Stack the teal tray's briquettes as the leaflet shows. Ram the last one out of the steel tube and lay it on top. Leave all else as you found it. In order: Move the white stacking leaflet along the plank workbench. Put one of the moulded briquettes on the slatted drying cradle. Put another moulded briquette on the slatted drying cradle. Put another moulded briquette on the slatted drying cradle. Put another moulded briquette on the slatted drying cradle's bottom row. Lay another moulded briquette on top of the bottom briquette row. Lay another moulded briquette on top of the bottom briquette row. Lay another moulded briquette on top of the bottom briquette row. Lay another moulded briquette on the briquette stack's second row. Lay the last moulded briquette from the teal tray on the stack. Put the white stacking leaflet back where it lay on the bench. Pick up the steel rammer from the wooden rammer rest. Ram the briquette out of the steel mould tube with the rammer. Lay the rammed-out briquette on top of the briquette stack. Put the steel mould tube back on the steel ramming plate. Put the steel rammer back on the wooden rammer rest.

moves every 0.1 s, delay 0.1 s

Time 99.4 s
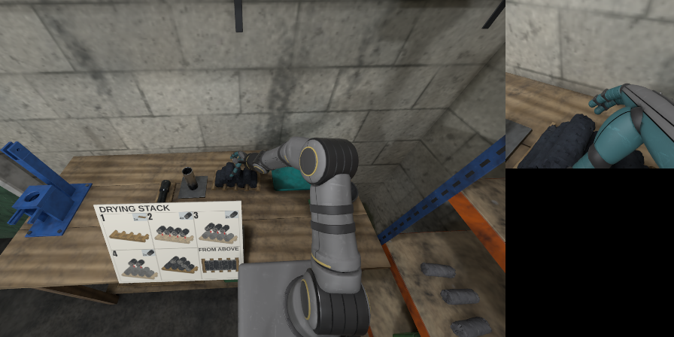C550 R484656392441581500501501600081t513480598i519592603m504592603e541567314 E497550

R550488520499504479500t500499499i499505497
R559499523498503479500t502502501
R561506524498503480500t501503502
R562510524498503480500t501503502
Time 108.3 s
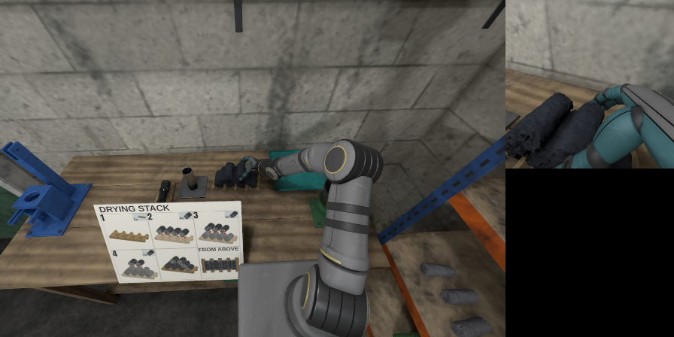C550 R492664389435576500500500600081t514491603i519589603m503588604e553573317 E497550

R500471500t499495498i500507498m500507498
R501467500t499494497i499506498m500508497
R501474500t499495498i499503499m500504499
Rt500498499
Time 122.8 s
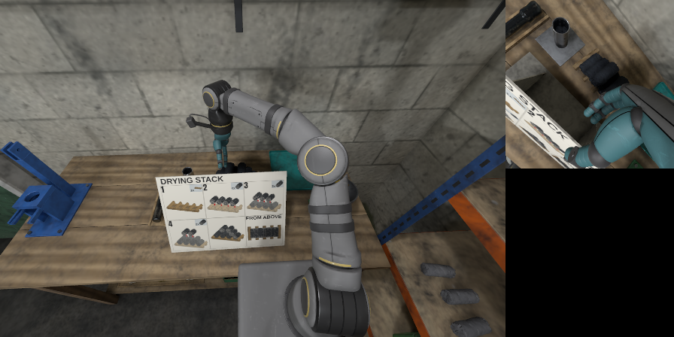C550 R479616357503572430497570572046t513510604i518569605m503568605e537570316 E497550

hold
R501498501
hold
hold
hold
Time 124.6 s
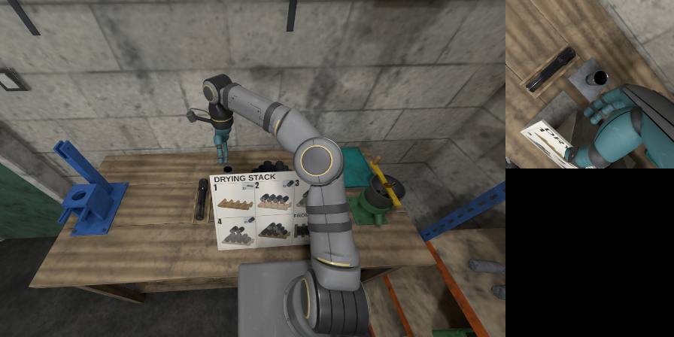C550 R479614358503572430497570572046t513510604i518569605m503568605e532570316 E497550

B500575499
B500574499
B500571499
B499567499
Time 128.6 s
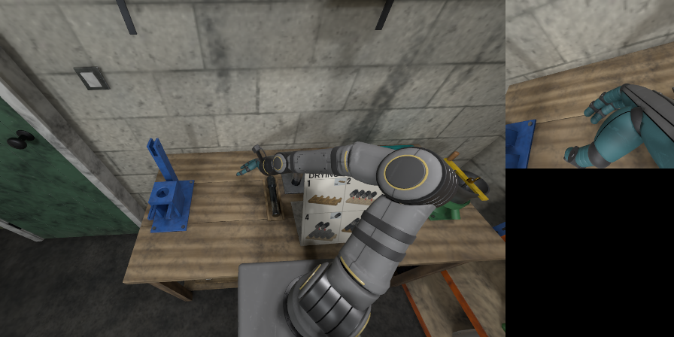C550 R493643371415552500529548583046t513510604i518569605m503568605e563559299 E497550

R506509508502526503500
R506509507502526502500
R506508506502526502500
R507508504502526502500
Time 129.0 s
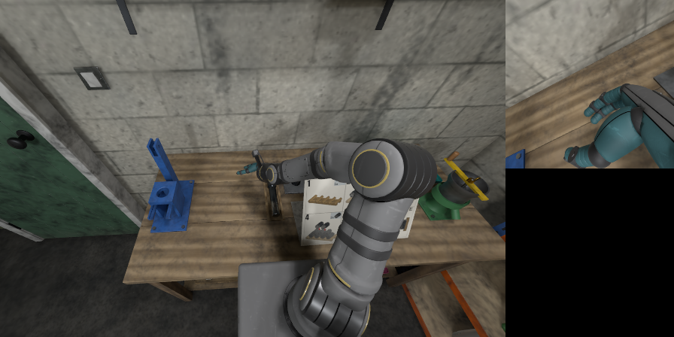C550 R495646374416549525550548572046t513510604i518569605m503568605e548554298 E497550

R507509502502527502500
R508510501502526501500
R512515498501524496500
R518519494499521490500
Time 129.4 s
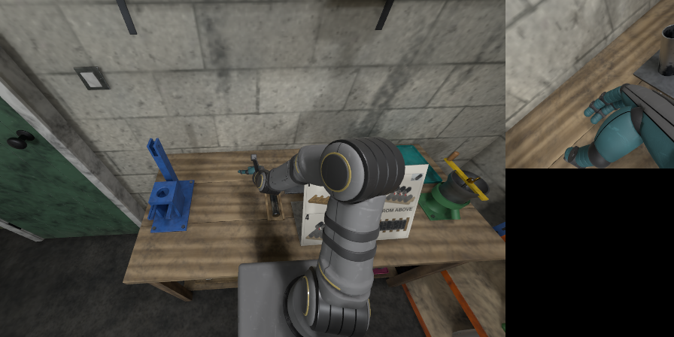C550 R497649376426546550567548556046t513510604i518569605m503568605e538553298 E497550

R525523486498519485500
R530524477497518481500
R534524469496517480500
R535524463495516479500
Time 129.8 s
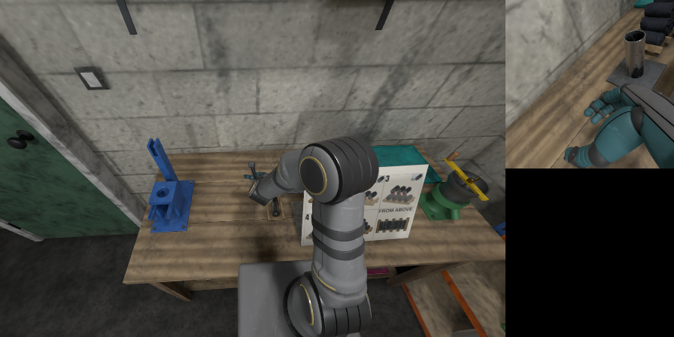C550 R506656371446556563584537539046t513510604i518569605m503568605e531554298 E497550

R536524461495516479500
R535524461495516479500
R534525462495516480500
R532525465496515481500
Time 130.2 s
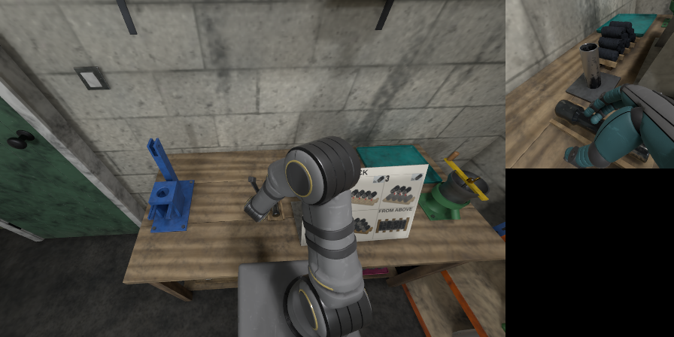C550 R518663359472569567596517521046t513510604i518569605m503568605e526557301 E497550

R524525474496512484500
R515524483497509488500
R507518492
hold
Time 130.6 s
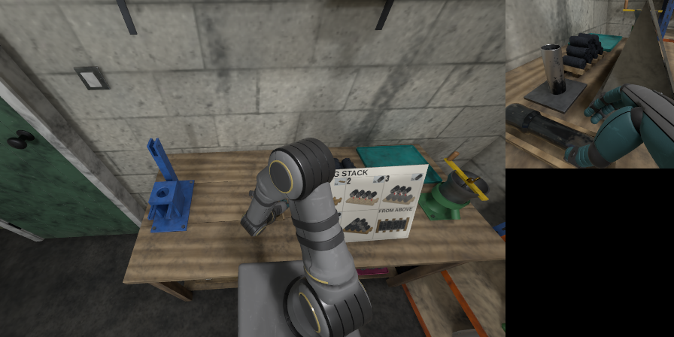C550 R526671351494574567600501508046t513510604i518569605m503568605e521564307 E497550

hold
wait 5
R500500501
hold
hold
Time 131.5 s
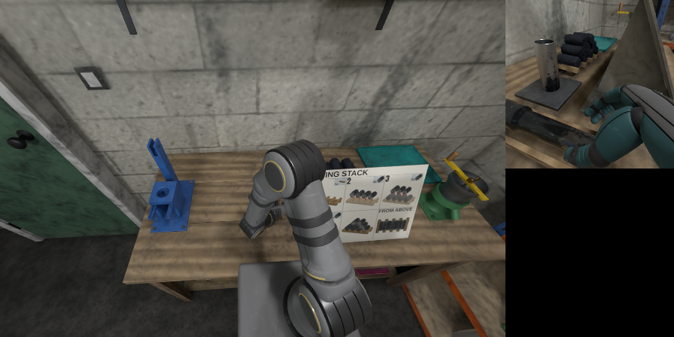C550 R526673351495575566600500507046t513510604i518569605m503568605e521565308 E497550

hold
R501508500t500503500i500497500m500497500
R501516499500501500500t500505500i500495500m500495500
R501520499500502500500t500505500m500495500
R501519499t500505500i500495500m500495500
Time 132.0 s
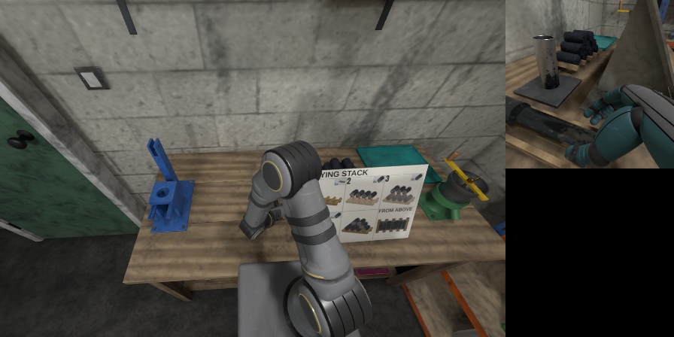C550 R526677350496575567600500506038t513514604i518565605m503564605e519568310 E497550

R501515499t500502500i500498500m500499500
R501512500t500510499i500493499m500496499
R501508500t501518496i500488497m501493498
Rt501518496i500488497
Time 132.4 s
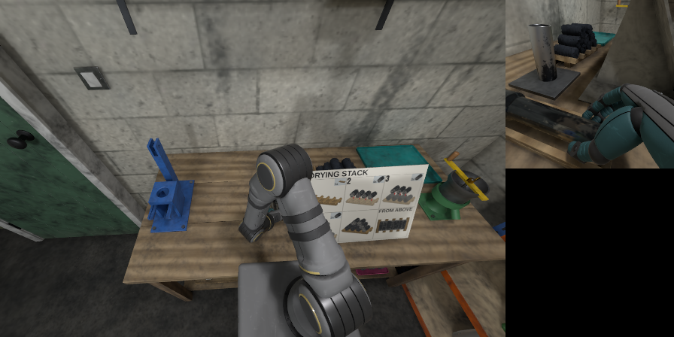C550 R526681350497574567600500505029t514519604i518560605m503560605e518572313 E497550

Rt499498500i500501500m500501500
Rm500502501
Rt498497501
Ri500500501
Rt499503500i500496500m499500500
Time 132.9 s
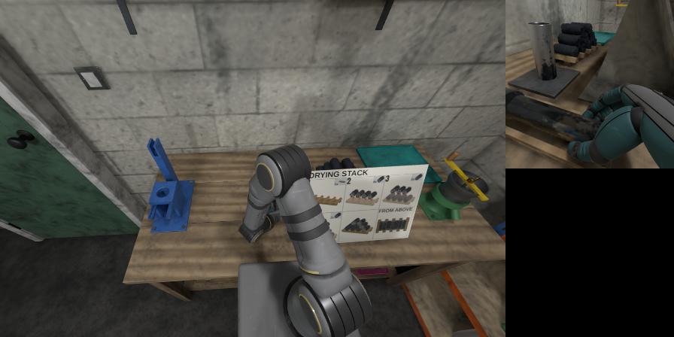C550 R526681350497574567600500505032t513517605i518561605m504560605e517572313 E497550

Rt501514500i500493501m499492501
Ri500492500
Rt500512499m500494501
Rt500512498i500491500
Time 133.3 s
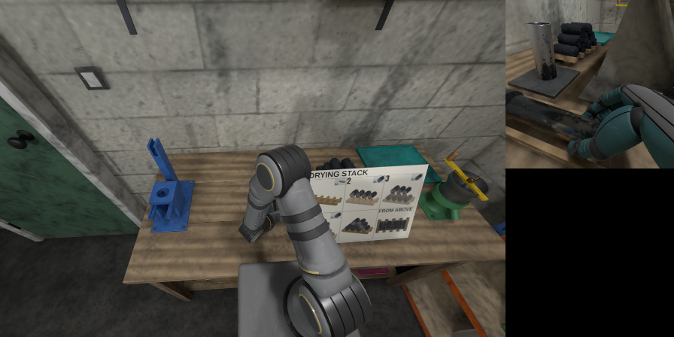C550 R526681350497574567600500505028t513519606i518559607m503557607e517572313 E497550

Ri500491499m500496499
hold
hold
hold
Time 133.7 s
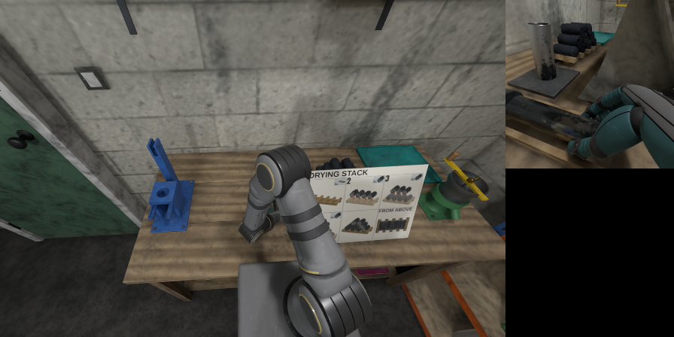C550 R526681350497574567600500505027t513518606i519559607m503557607e517572313 E497550

hold
R501497502497500500500
R501492501493500500500
R501486497490500500500
R501481492487500500500
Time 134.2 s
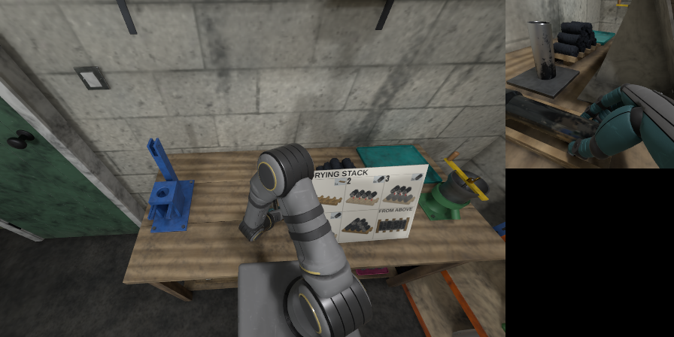C550 R527680350497578562600500505028t512518606i519559607m503558608e519569311 E497550

R501477489485500499500
R501473489483500499500t502512498i500493499m500493498
R501473494481500499500t500505499i500497499
R501473500481500499500t500503499i500499500m500498500
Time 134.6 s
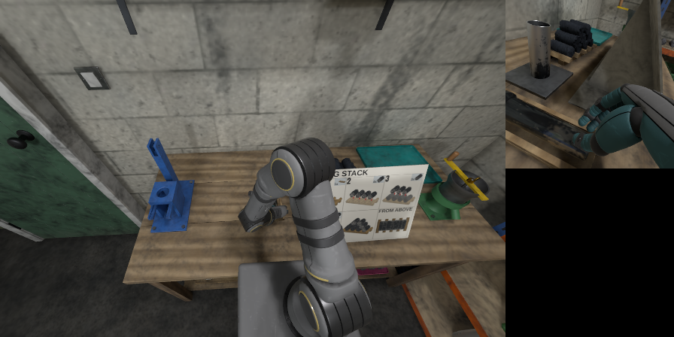C550 R527673346498588548600500505011t513529604i518551606m503553606e525560304 E497550

R500480502485500499500
hold
Rt500501500
hold
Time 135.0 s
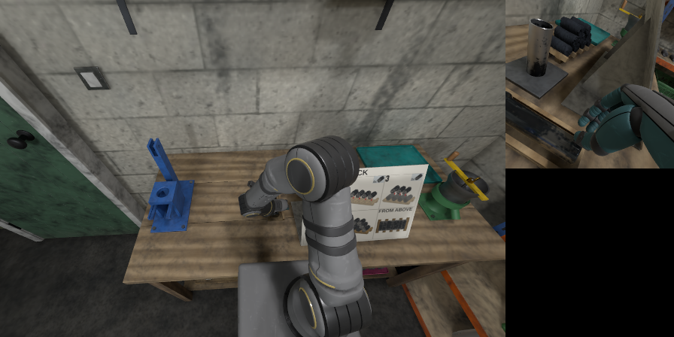C550 R527668346498593536600500505008t513531604i518550606m503552607e529556301 E497550

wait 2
R501503502t499492501i499505500m500503499
R501507503499499500500t499487501i499510500m500508499
R501512505498499500500
R501514505497499500500t500492500
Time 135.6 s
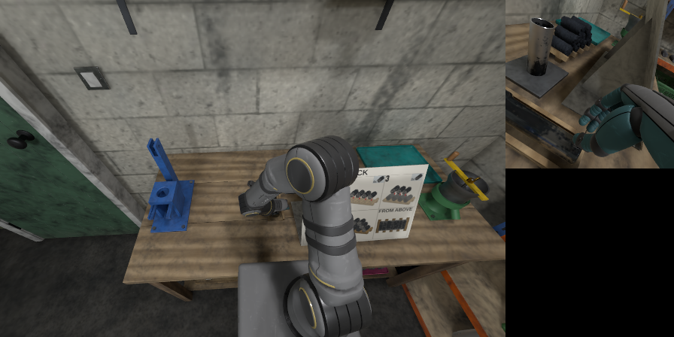C550 R527669347498593535600500505021t513523605i517556606m503557606e529557302 E497550

R501515505497499500500
R501515504
R501515503
R501515502
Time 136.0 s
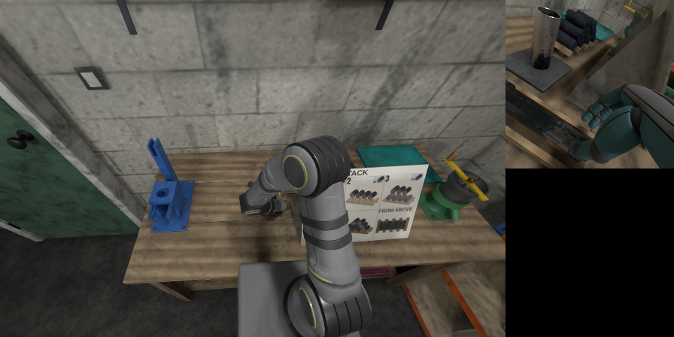C550 R527674348498595533600500506030t513518605i517560606m503560606e528561306 E497550

R501516501
R501516500
R501515500
R501512500
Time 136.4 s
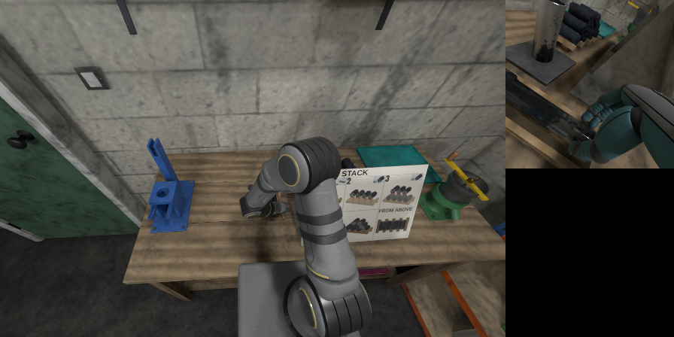C550 R527679348498595533600500506031t513517605i517560606m503560606e526565310 E497550

R501508501
R500504500i500500499
Rt500502500m501500500
Ri501500499
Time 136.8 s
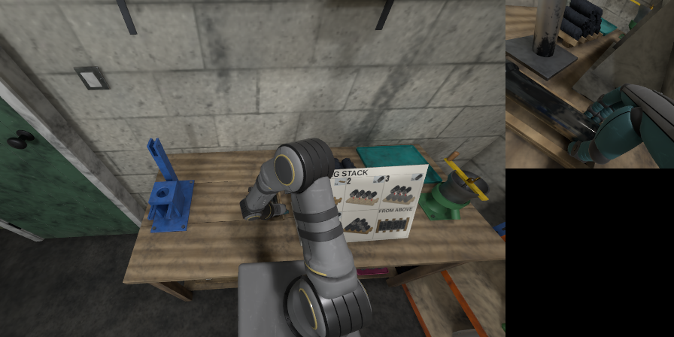C550 R527682348498595533600500506031t513517605i517561605m503560605e526566311 E497550

hold
Rt500502499m500501500
Rt501514500i500493501m499494500
Rt501514499i500493501m499490499
